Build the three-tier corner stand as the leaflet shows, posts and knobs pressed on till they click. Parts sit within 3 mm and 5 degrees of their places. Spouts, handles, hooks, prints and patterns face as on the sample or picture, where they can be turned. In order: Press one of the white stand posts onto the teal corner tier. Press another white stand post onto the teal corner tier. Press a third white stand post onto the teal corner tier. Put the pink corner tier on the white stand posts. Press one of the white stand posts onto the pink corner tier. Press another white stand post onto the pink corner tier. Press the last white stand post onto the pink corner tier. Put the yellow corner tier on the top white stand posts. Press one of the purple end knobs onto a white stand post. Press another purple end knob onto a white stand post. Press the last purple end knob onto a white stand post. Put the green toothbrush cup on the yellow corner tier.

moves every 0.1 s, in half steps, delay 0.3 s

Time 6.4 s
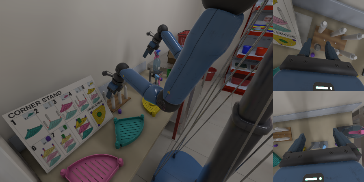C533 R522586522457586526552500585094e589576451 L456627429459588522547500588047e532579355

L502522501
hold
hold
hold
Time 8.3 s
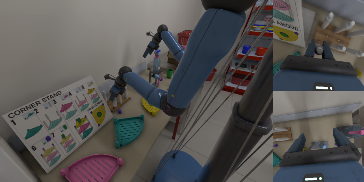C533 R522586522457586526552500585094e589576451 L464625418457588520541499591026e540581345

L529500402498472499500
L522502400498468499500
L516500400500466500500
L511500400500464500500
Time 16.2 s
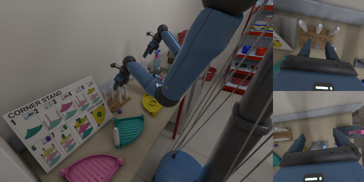C533 R522586522457586526552500585094e589576451 L467618444461587528558500581048e532577360

L498540499
L501554498
L500556500
L500550500
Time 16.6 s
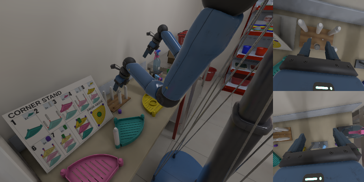C533 R522586522457586526552500585094e589576451 L466622444461587528558500581048e532577360

L500540500500500500480
L501530498
L501522498
L501512498
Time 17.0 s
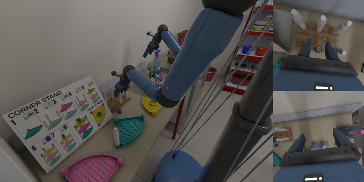C533 R522586522457586526552500585094e589576451 L466633444461588528558500581048e532577360

hold
hold
L500500500500500500472
hold
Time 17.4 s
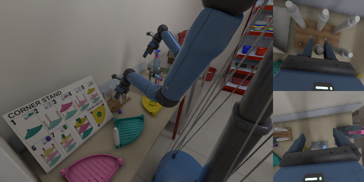C533 R522586522457586526552500585094e589576451 L466637444461587528558500581028e532577360

hold
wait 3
L500480500
L501462496
L503462478500498500500
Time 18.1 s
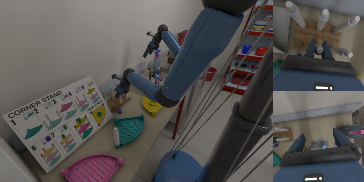C533 R522586522457586526552500585094e589576451 L466637444461587528558500581025e532577360

L506472453500494500500
L508476427500490500500
L511478407500486500500
L512480398500484500500
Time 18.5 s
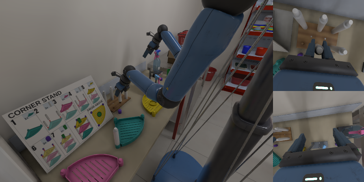C533 R522586523457586526552500585094e589576451 L467629439460587527556500583025e534579356

L510482398500484500500
L510488398500482500500
L511492400499482502500
L509496412497482501500
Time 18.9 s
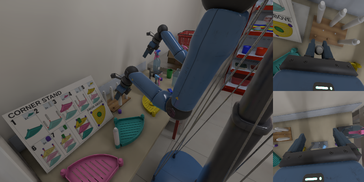C533 R522586522457586526552500585094e589576451 L469625420458587524548499588025e543582341

L506500426498484499500
L505502449500488500500
L504502470500492500500
L501502485
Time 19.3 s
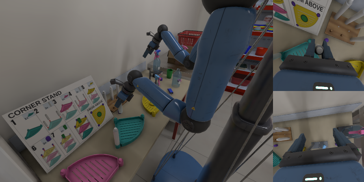C533 R522586522457586526552500585094e589576451 L472623400455587518536500593025e553582330

hold
hold
hold
hold
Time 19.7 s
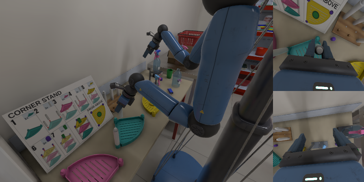C533 R522586522457586526552500585094e589576451 L472624393454587516532500595025e555582328

L488502504
L473504510
L466508512
L468512512
L475512511
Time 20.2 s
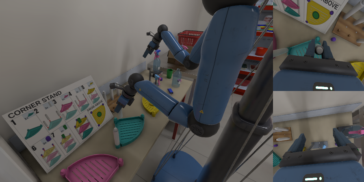C533 R522586522457586526552500585094e589576451 L470624394454587516532500595025e553582330

L485512506
L493510502
L498510499
L500514500
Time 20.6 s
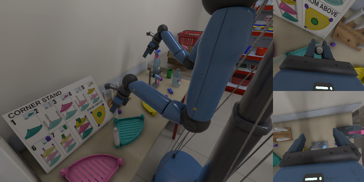C533 R522586522457586526552500585094e589576451 L464627397454588516532500595025e550582334

L500518500
L500518500
L500520500
L500516500
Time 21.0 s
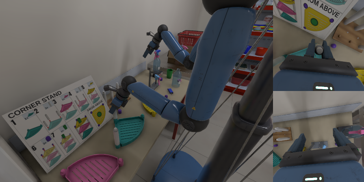C533 R522586522457586526552500585094e589576451 L463630397454587516532500595025e549582334

L503518499
L503526499
L501530498
L501532498
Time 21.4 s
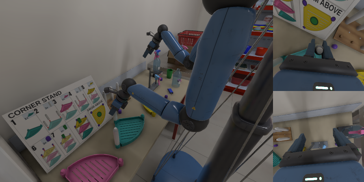C533 R523586522457586526552500585094e589576451 L463632397453587516532500595025e549582334

L501530498498500495500
hold
hold
L501516498498500495510
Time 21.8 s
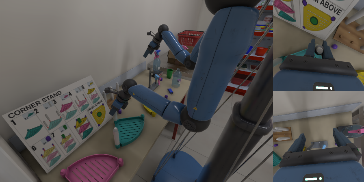C533 R523586522457586526552500585094e589576451 L463632397452586516532500595025e549582334

L501506498498500495522
L500502500
hold
hold
hold
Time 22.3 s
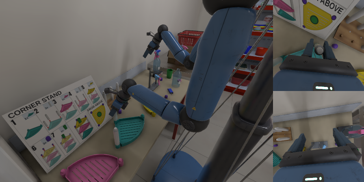C533 R522586522457587526552500585094e589576451 L463633397454588515532500595047e549582334

hold
hold
hold
L498482499
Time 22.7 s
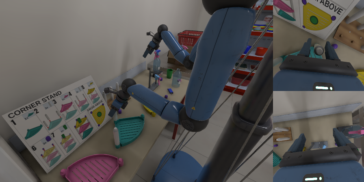C533 R523586522457586526552500585094e589576451 L464633397454588515532500595047e549582334

L500460500
L499438504
L495426509500502500500
L486418523500504500500
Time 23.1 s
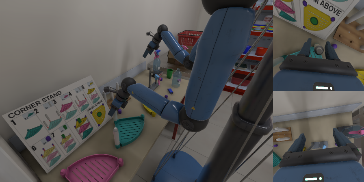C533 R522586522457586526552500585094e589576451 L463627397454588515532500595047e549582334

L478416539500504500500
L474424557500506500500
L473434571500510500500
L478446581500512500500
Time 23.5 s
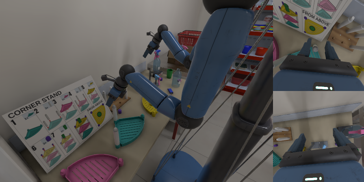C533 R523586522457586526552500585094e589576451 L460609403455587517535500594047e543582340

L486458590500514500500
L498472597500516500500
L511482597500516500500
L524494595500518500500
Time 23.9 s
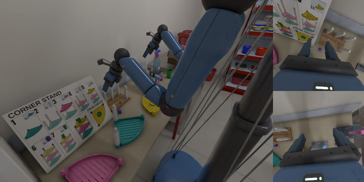C533 R522586522457586526552500585094e589576451 L456599420456588520542500591047e531579353

L538506593502520501500
L548520586502520501500
L556530576502518501500
L560544565502518501500
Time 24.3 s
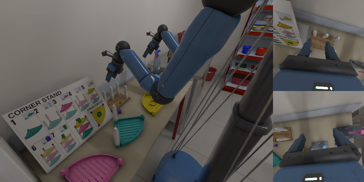C533 R522586522457586526552500585094e589576451 L460597441459588526554500584047e527575365

L558556552500516500500
L545562535501512498500
L528560518503508499500
L513546506
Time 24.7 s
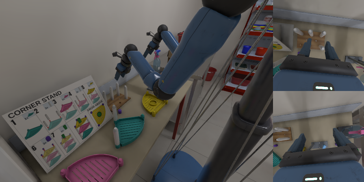C533 R522586522457586526552500585094e589576451 L474609457463588531566501575047e531574369

L506528502
L503514499500500500500
hold
hold
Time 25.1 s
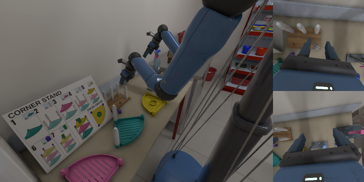C533 R522586522457586526552500585094e589576451 L477618459464587533567500574047e532574368

L500498500
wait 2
L500518500
L500540500
L501554498
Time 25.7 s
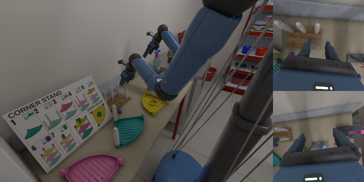C533 R522586522457586526552500585094e589576451 L477618459464587533567500574047e532575368

L500556500
L500550500
L500540500500500500481
L501530498
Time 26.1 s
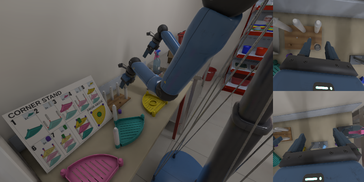C533 R522586522457586526552500585094e589576451 L477627459464587533567500574047e532575368

L500522500
L500512500
hold
hold
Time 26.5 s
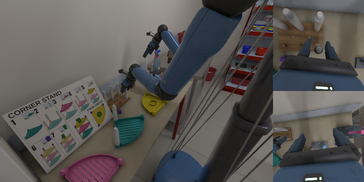C533 R522586522457586526552500585094e589576451 L477635459464588533567500574047e532574368

L501500498500500500471
hold
hold
hold
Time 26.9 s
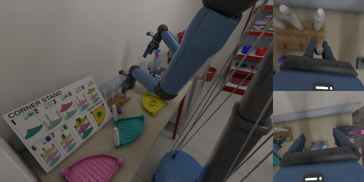C533 R522586522457586526552500585094e589576451 L477636459464587533567500574027e532574368

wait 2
L500480500
L504462495
L515464474500502500500
L526476448
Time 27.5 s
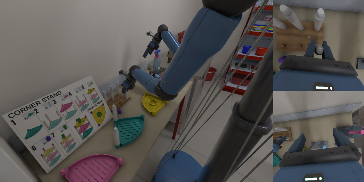C533 R522586522457586526552500585094e589576451 L477635459464587533567500574026e532574368

L539482424500502500500
L546482410500504500500
L550484405500504500500
L550484403500504500500
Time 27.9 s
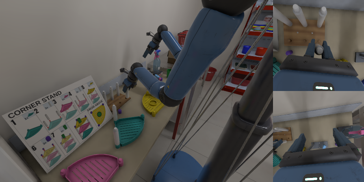C533 R522586523457586526552500585094e589576451 L482629448465587533568500573026e538579357

L550486403500504500500
L550488405500504500500
L550492405500504500500
L550494405498504499500
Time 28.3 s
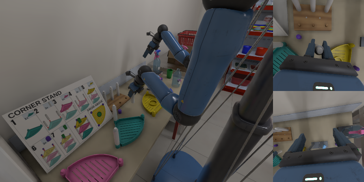C533 R522586522457586526552500585094e589576451 L494625427466587535571500571026e548582335

L544498414
L537502428500502500500
L526504450
L515504469
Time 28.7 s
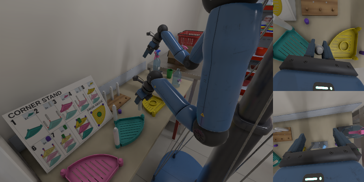C533 R522586522457586526552500585094e589576451 L504623407467588535572500569026e558579314

L506502487
hold
L500500500
hold
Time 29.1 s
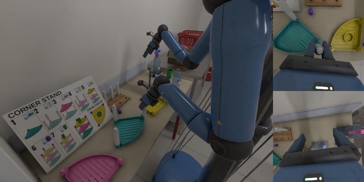C533 R522586522457586526552500585094e589576451 L509624399467587536573500568026e562576306

hold
L499502510
L495504521
L490508528
L490510528
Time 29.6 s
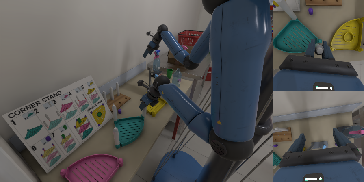C533 R522586522457586526552500585094e589576451 L508624399467587536573500568026e561577306

L493512521
L498512512
L500510506
L500510500
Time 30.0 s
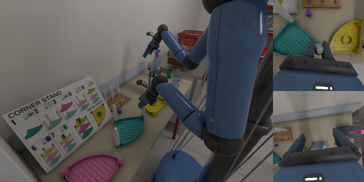C533 R522586522457586526552500585094e589576451 L507626405467587535573500568026e559579311

L501512498
L500516500
L500518500498500499500
L500520500
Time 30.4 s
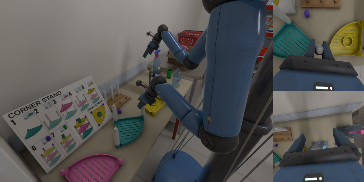C533 R522586522457586526552500585094e589576451 L506629406467587536573500568026e558579312

L500518500
L501518498
L501524498
L501530498
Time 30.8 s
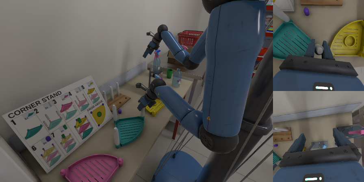C533 R522586522457586526552500585094e589576451 L506632406467588535573500569026e558579313

hold
L501530496
hold
hold
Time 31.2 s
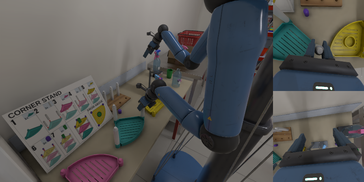C533 R523586522457586526552500585094e589576451 L506632406466587536573500569026e558579312

L501516498497500497510
L501504498497500497522
L500502500
hold
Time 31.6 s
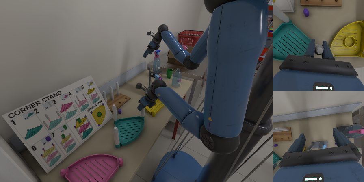C533 R523586522457586526552500585094e589576451 L506632406466587536573500569026e558579312

hold
hold
L501498498
hold
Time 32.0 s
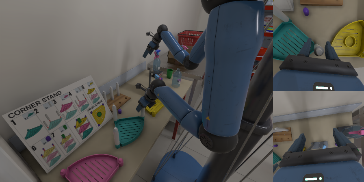C533 R522586523457586526552500585094e589576452 L506633406467588535573500569048e558579313

hold
hold
L500480500
L501456498501496498500
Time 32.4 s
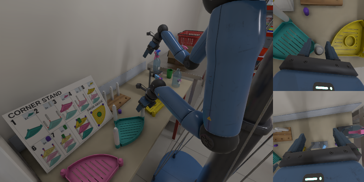C533 R522586522457586526552500585094e589576451 L506633406467588535573500569048e558579312

L497440497507476492500
L492432493512456485500
L486434487515442480500
L479440480517436481488
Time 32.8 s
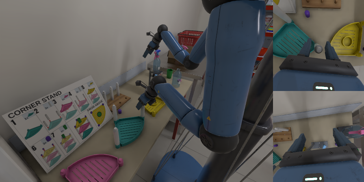C533 R522586522457586526552500585094e589576451 L506624406467588535567496574048e558579313

L474448476517434481500
L471456473517434481500
L470464471517432482500
L468470470518432485500
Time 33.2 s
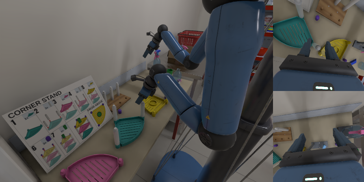C533 R522586522457586526552500585094e589576451 L502611402465589530525478594047e558580316

L466476469518432485500
L467480467517432487500
L467482467517432487500
L466486469519432488500
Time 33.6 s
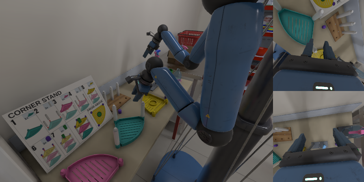C533 R522586522457586526552500585094e589576451 L494603394462590523465464586036e559580320

L466488469518430489500
L467490467518430489500
L467492466520432492500
L467492467520432492500
